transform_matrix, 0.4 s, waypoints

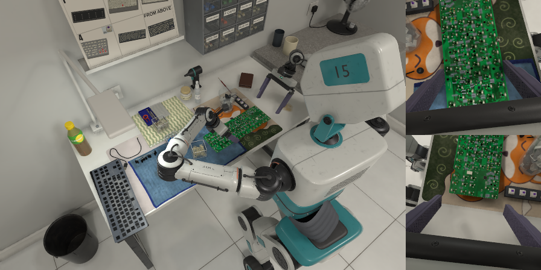R 487 -136 74, -6 44 -90, 99 14 0, 128. L 453 120 23, 7 -55 -83, -99 -13 0, 119. Base. Camera -220 591 1021, 56 -28 -78, -46 -89 -1
right matrix: -0.124 0.991 -0.058 0.487 0.888 0.137 0.439 -0.136 0.443 0.003 -0.896 0.074; gripper: 0.128
left matrix: 0.110 -0.991 0.070 0.453 -0.823 -0.131 -0.553 0.120 0.558 0.004 -0.830 0.023; gripper: 0.119
base: 0.000 0.000 0.000

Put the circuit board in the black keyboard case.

right matrix: -0.359 0.920 0.157 0.483 0.750 0.185 0.635 -0.166 0.555 0.346 -0.757 0.122
left matrix: 0.442 -0.896 -0.027 0.441 -0.665 -0.308 -0.680 0.098 0.601 0.318 -0.733 0.134; gripper: 0.105
